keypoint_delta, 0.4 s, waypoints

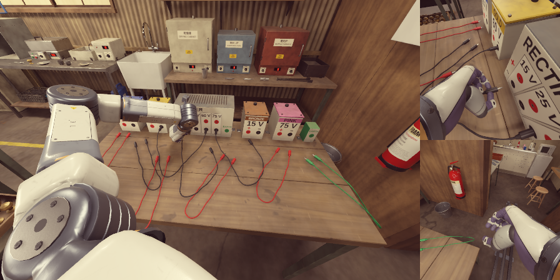R 522 245 107, 4 86 51, 100 0 -9, 22, tips 15 29 124, 21 65 126, 4 65 125, -12 66 122, -28 68 109. L -130 499 605, 27 84 48, 96 -28 -4, 1, tips 17 -34 106, 18 -56 108, 7 -45 63, -10 -43 56, -22 -41 51. Base. Head 39 41. Camera 548, 0 66 75, 100 0 0

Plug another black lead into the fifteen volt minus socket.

R501500500504500500495500500t500500500i500500500m500500500r500500500l500500500 L497514504498501500506499500t501494497i502507496m500500500r499499499l501501501
